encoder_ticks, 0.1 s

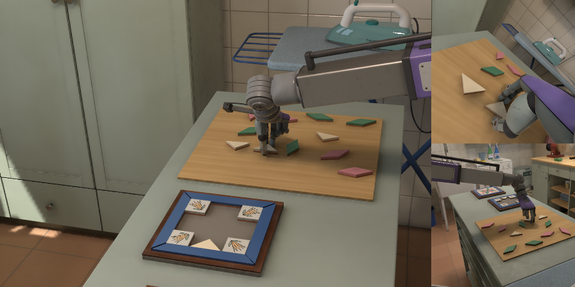R joints -1 75 207 -38 -75 96, 738 -99 23, 0 0 -100, 9 -100 0, 36, tips 14 22 122, 23 73 123, 6 73 123, -9 31 78, -18 32 70. Torso joints 706. Base. Camera 285 1260 814, 35 -80 -48, -92 -38 -4
2038,2897,207,1610,1191,3143,36,14,22,122,23,73,123,6,73,123,-9,31,78,-18,32,70,706,0,0,2048

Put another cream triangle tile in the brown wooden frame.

2038,2896,207,1610,1192,3144,35,15,24,122,23,70,123,6,72,123,-8,31,77,-18,33,70,706,0,0,2048
